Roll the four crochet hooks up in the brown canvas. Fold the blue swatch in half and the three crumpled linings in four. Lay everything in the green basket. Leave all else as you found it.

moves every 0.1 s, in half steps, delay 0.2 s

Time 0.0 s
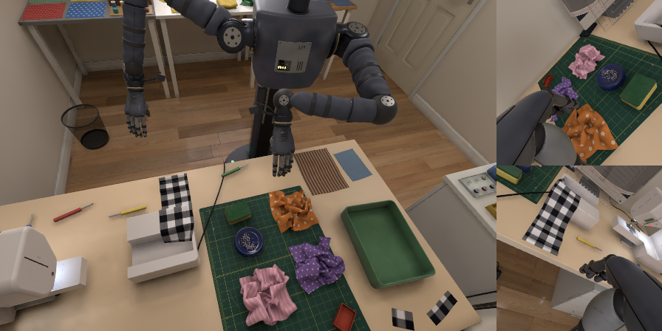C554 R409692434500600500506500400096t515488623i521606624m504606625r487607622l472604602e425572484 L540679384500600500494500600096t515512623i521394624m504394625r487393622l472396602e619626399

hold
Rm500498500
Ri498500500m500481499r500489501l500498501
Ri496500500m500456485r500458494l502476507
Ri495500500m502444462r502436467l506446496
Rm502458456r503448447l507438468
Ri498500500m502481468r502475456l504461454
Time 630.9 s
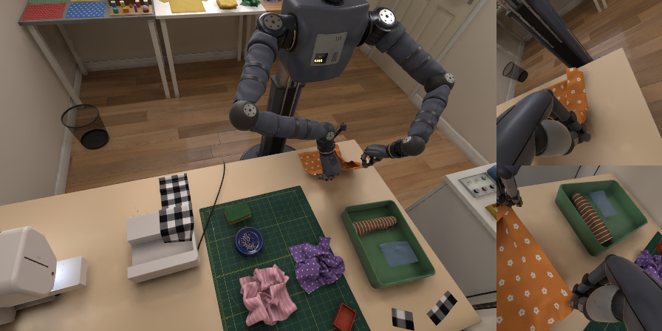C554 R599707392495598521562519424000t515546624i521553626m504550625r488547622l472549610e509631390 L653707406508599489557486419000t511451623i521457623m503443628r487453621l472451610e700634452

R502518483497504499500 L505520484
R505520479496504500500 L506522481e487502484
R504522478496504500500 L509522477
R506524477496504500500e509506500 L509524475
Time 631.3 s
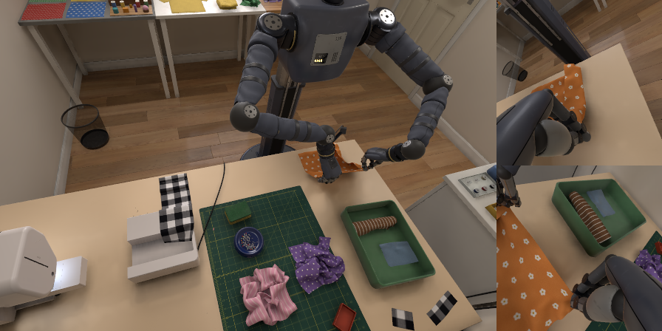C554 R600710388495598518560517422000t515546624i521553626m504550625r488547622l472549610e510633390 L654711403508599489557487419000t511451623i521457623m503443628r487453621l472451610e698635450

R505526475496504500500e513508500 L508528476
R506528472496504500500e513512502 L509528475
R506528472495504498500e513516504 L511526474
R506528472495504498500 L511526474
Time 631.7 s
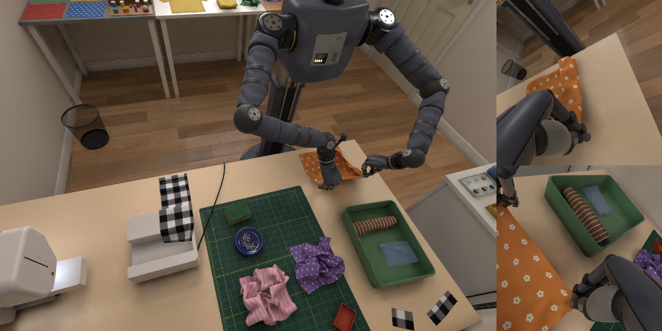C554 R601716383495599516558515420000t515546624i521553626m504550625r488547622l472549610e513635390 L655716398507599489557487419000t511451623i521457623m503443628r487453621l472451610e693637446

R505528475495506498500 L511526474502500499500
R507526474493506499500 L509524475503500501500
R505526475492504497500 L510524477
R503524476492502497500 L509522479503500501500
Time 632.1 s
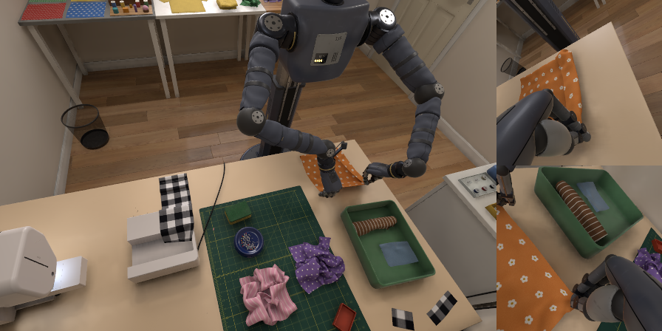C554 R603722377497599512555512418000t515546624i521553626m504550625r488547622l472549610e516639391 L657722392507599490557488419000t511451623i521457623m503443628r487453621l472451610e687640441

R503520480493502499500 L508518480
R501516484496504500500 L507514483
R500510491
L504502498500500500500
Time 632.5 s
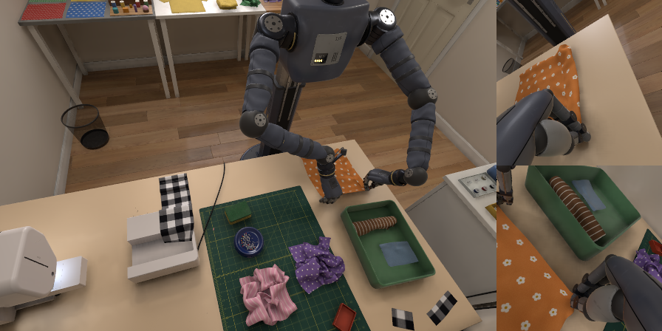C554 R604726373498600507554508416000t515546624i521553626m504549625r488547622l472549610e518642392 L659726388506599492557490418000t511451623i521457623m503443628r487453621l472451610e681642437

hold
hold
Lt507477489i499509496
Lt506489495i500499500m501507495r499493502l498494501
Lt505513501i501481503m501491498r499485501l498482501
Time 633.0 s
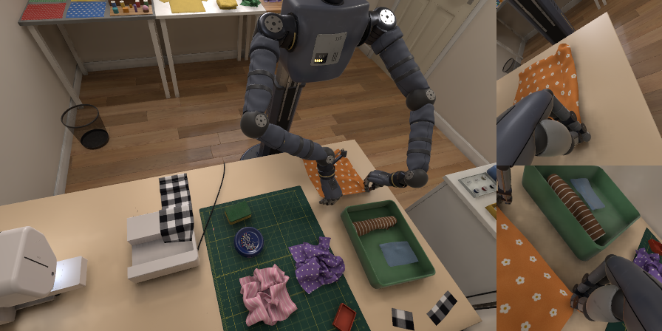C554 R604727373498600507554507416000t515546624i521553626m504549625r488547622l472549610e518642392 L659726387506599491557490418000t511451623i520457623m503443628r487453621l472451610e680642437

Lt504531502i501472503m501483497r499474502l500474500
Lt505533503i501471503r500475500l502477499
R500498500 Lt504528501i500478501m501487498r501484499
Lt501510499i500490499m500494499l501493499
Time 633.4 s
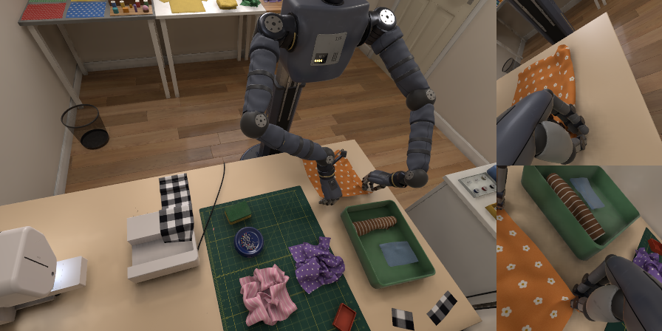C554 R604727373498600507553507416000t515546624i521553626m504549625r488547622l472549610e518642392 L659726387506599492557490418028t514474625i521433626m504428626r486429623l471427610e680642437

Lm500498500
R500500500 Lt499500500
R500500500499500498500
hold
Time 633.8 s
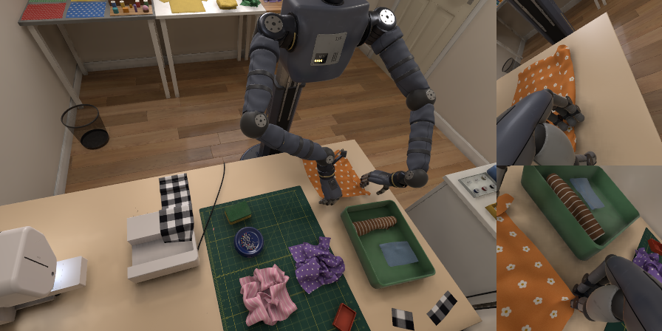C554 R604727373498600507554507416000t515546624i521553626m504549625r488547622l472549610e518642392 L659726387506599492557490418046t515484624i521423625m504423625r487423622l472421609e680642437

hold
Lt500499500
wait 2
L500496500
L500494500
hold
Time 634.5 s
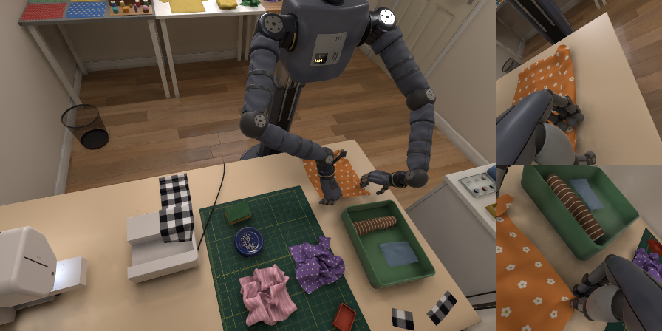C554 R604727373498600507554507416000t515546624i521553626m504549625r488547622l472549610e518642393 L659726387506599492557490418045t515483624i521423625m504423625r487423622l472421609e680642437

hold
hold
L500492500
L501482502497498499500
L503470501496496497500
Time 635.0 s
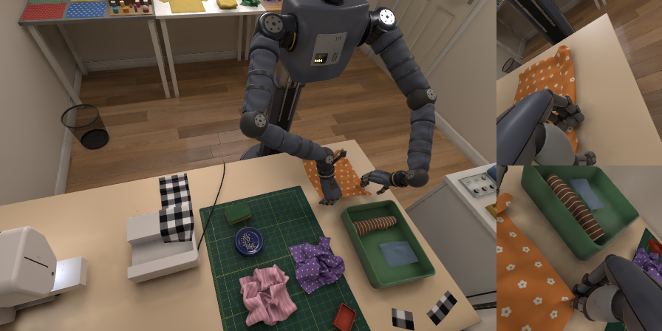C554 R604727373498600507554507416000t515546624i521553626m504549625r488547622l472549610e518642393 L659725387506599492557490418045t515483624i521423625m504423625r487423622l472421609e681642437

L504462503496494497500
L504454503496486497500
L505448504495478496500
L504446507495474496500e541470522
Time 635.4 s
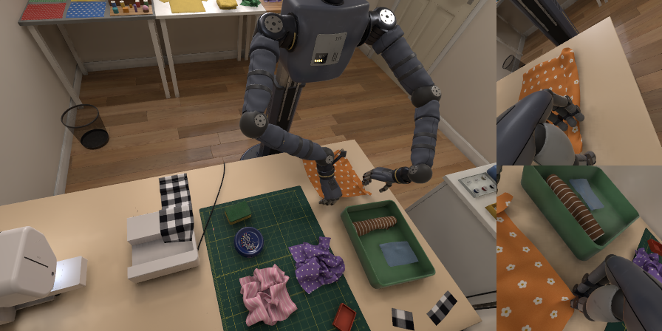C554 R604727373498600507554507416000t515546624i521553626m504549625r488547622l472549610e518642393 L660720387508599489559487420045t515483624i521423625m504423625r487423622l472420609e685639439

L503448510498474496500
L499452512499472498500
L498458514496472497500
L498466514496476497500
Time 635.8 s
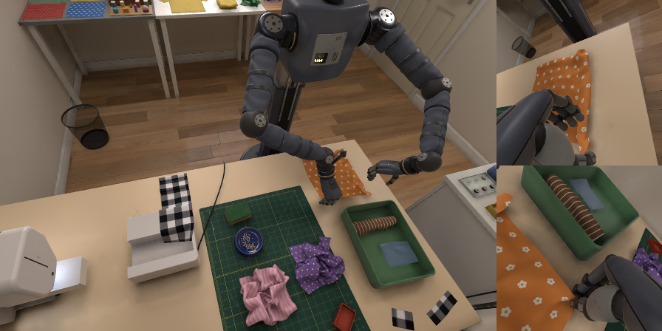C554 R604727373498600507554507416000t515546624i521553626m504549625r488547622l472549610e518642393 L661707389513598489573482434045t515483624i521423625m504423625r487423622l472420609e696632446

L498474514499480498500
L498482510499486498500
L497488508499490498500
hold
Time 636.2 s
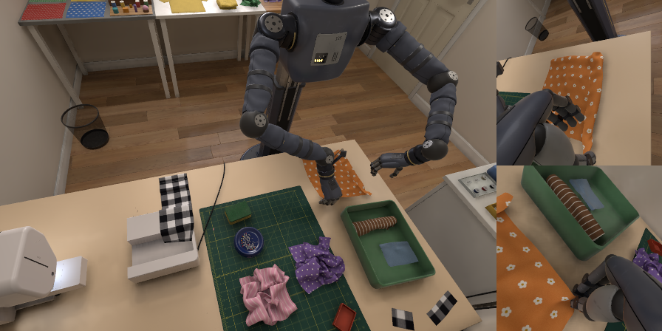C554 R604727373498600507554507416000t515546624i521553626m504549625r488547622l472549610e518642393 L660700392517598489583480448045t515483624i521423625m504423625r487423622l472420609e701630451

hold
hold
L492502506500496500500
L485502515499492498500
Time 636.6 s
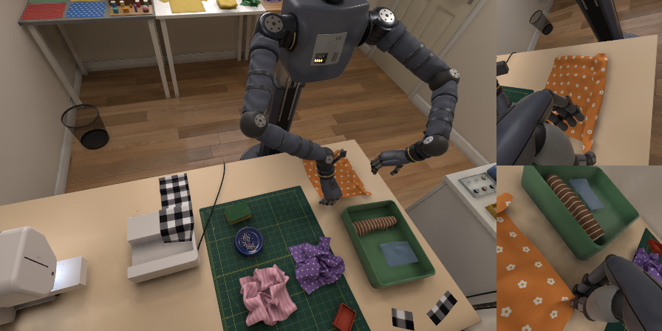C554 R604727373498600507554507416000t515546624i521553626m504549625r488547622l472549610e518642393 L660699393518598490584479451045t515483624i521423625m504423625r487423622l472420609e701630452

L475504526498488496500
L466506538498484496500
L455510548498478496500e514500522
L449512554499474494500
